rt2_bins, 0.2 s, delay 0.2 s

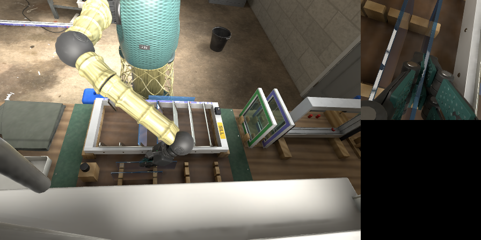R 827 64 860, 3 -56 -83, -100 -6 0, 5. Base. Camera 1126 93 1648, -56 13 -82, 2 99 15

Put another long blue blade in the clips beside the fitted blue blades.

0 128 128 138 128 128 128 255 128 128 128
